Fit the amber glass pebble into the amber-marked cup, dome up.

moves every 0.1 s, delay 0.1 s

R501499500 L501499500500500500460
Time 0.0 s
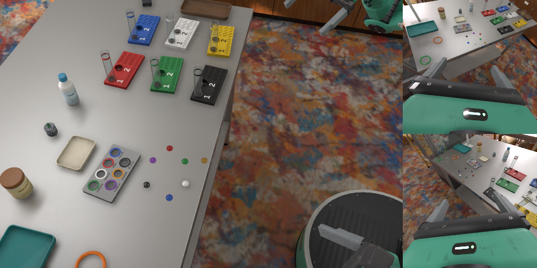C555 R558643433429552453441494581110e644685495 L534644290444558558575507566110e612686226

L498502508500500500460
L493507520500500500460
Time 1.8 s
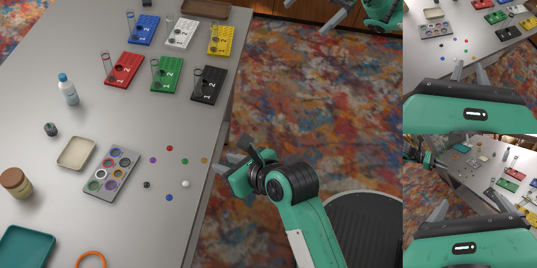C555 R558643433429553453441494581110e644685495 L507682354449563558576502565032e571679241

L486535537
L487536534500500499500
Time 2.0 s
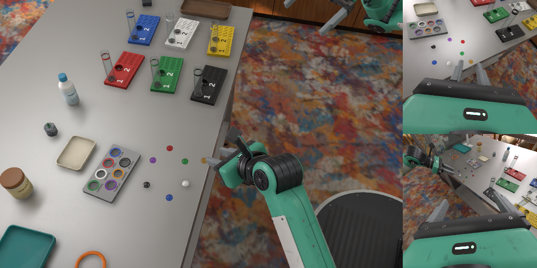C555 R558643433429553453441494581110e644685495 L504690363450564558576501565032e568687251

L489533526500500499500
L491529518500500499500
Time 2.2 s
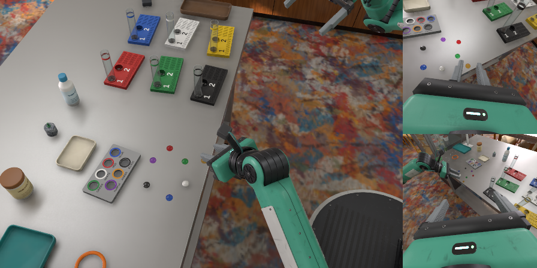C555 R558643433429553453441494581110e644685495 L501698370450565558576501565032e567692259

L494523512
L497516506
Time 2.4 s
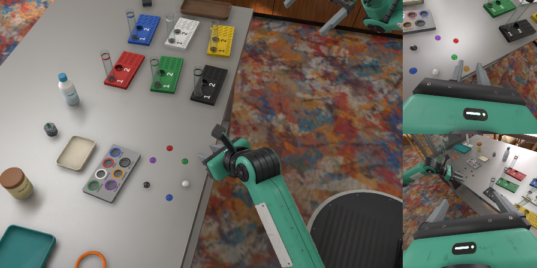C555 R558643433429553453441494581110e644685495 L499704374451565558576500565032e567696263

L499508502
hold
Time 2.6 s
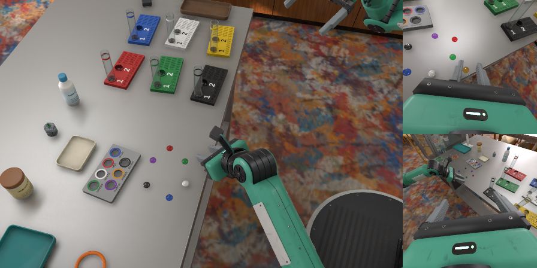C555 R558643433429552453441494581110e644685495 L498708375451565558576500565032e568697265

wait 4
L502498499
hold
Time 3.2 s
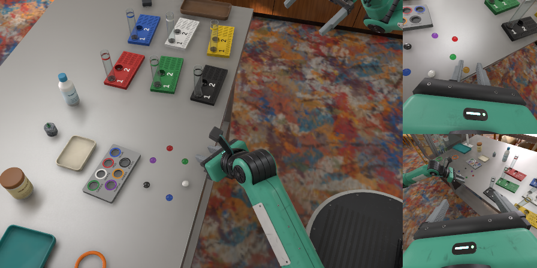C555 R558643433429552453441494581110e644685495 L498708375451565558576500565032e568698265

hold
hold
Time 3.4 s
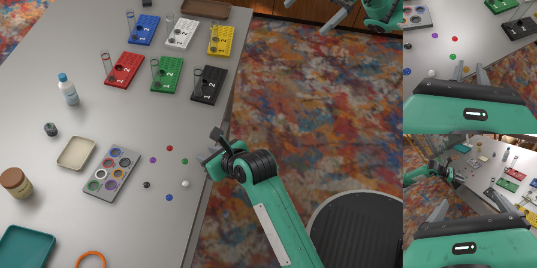C555 R558643433429552453441494581110e644685495 L499707375451565558576500565032e568697265

hold
L500500498
L499501497
L499502497
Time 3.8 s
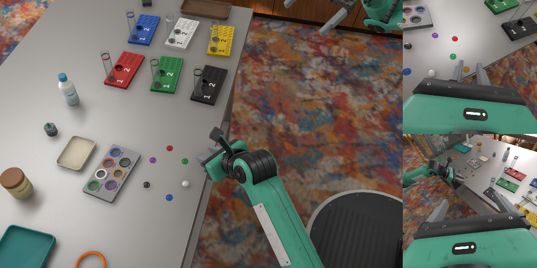C555 R558643433429552453441494581110e644685495 L498708375451565558576500565032e568697265

L500502498
L500502498
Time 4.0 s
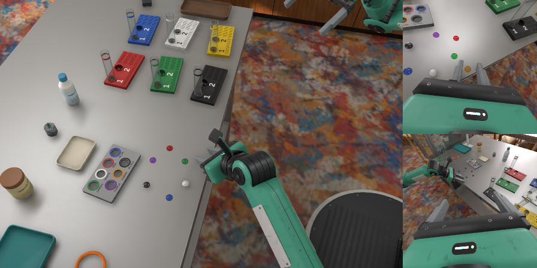C555 R558643433429552453441494581110e644685495 L498708374451565558576500565032e568697264

L500502498
L500503499
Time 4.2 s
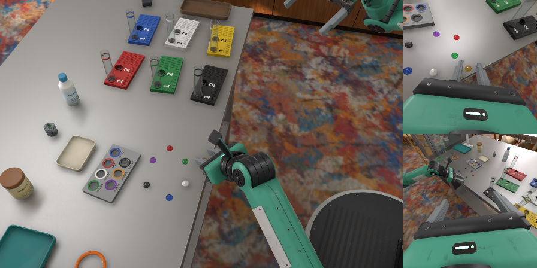C555 R558643433429552453441494581110e644685495 L498709374451565558576500565032e569697264

L500503501
L500504501
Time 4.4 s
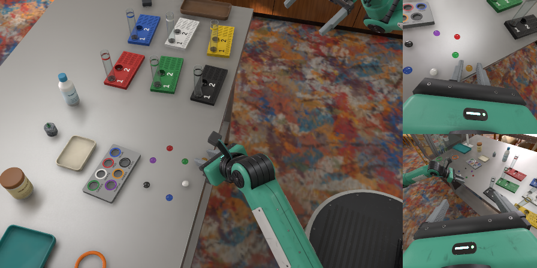C555 R558643433429552453441494581110e644685495 L498710373451565558576500565032e569697264

L500504501
L500504501
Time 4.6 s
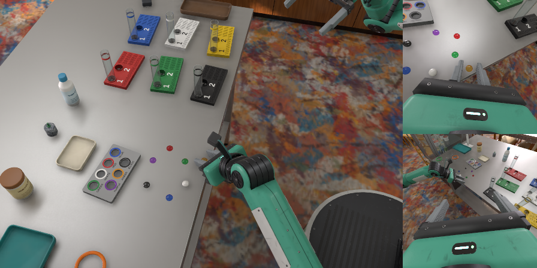C555 R558643433429552453441494581110e644685495 L497711374451565558576500565032e569698264

L501499500
hold
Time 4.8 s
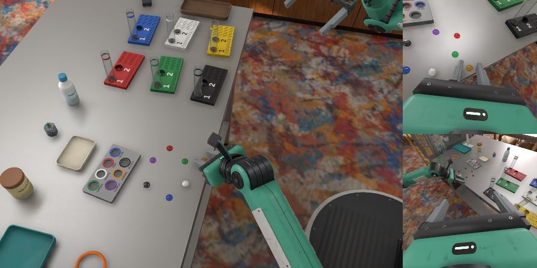C555 R559643433429552453441493581110e644685495 L497711374450565558576500565032e569698264

hold
hold
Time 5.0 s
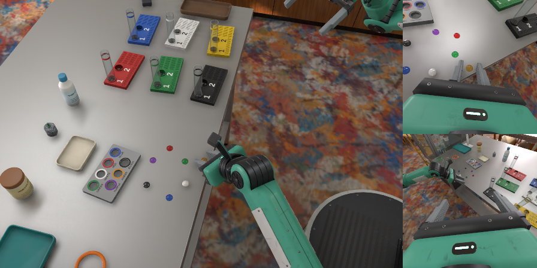C555 R558643433429553453441494581110e644685495 L497711374451565558576500565032e569698264

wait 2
L501498500
L500497500
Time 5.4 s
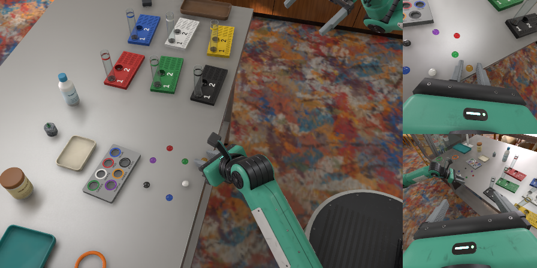C555 R558643433429552453441494581110e644685495 L497711374451565558576500565032e569698264

hold
hold
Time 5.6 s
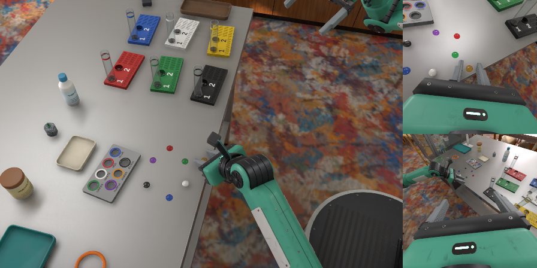C555 R558643433429552453441494581110e644685495 L497710374451565558576500565032e569698264

hold
L501499500500500500481
hold
